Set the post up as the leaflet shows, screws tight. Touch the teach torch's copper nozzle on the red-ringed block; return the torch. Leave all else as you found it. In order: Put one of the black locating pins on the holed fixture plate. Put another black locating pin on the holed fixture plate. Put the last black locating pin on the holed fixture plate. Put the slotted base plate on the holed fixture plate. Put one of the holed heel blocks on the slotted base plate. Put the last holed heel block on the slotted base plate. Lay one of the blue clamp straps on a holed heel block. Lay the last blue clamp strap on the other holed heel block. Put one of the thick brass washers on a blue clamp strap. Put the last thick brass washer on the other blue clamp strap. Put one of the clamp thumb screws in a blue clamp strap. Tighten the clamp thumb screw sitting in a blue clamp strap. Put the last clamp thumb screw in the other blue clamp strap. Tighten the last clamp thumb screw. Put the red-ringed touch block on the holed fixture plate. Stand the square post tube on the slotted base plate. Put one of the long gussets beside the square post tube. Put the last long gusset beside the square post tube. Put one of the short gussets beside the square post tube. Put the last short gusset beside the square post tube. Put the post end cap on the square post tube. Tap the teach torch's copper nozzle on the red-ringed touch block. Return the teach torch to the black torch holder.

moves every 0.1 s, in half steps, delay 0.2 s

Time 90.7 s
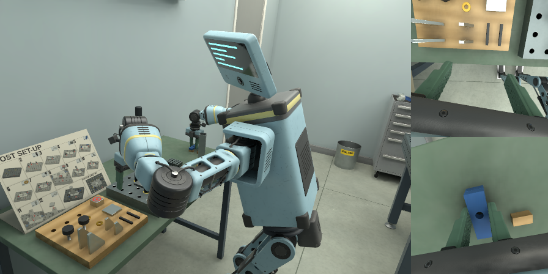C521 R495684683501600500587499451026e564611655 L443629470489599508563501578080e484591399

hold
R500490500
R498480500500498500500
R498462502500488500500
R499448496500472500500
R493448479500454502500
R486460456500442500500e505478507
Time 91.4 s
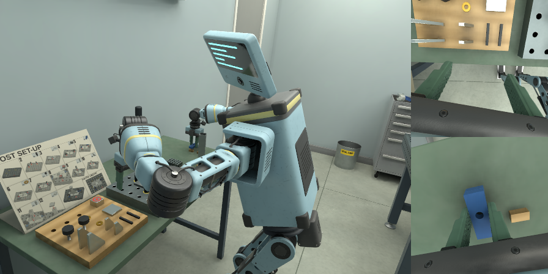C521 R494676683500600500592500461026e565608656 L442629470489599508563501578080e484591399

R480472441500438500500e497482504
R477480432500436500500
R476484428500436500500
R476486426500436500500
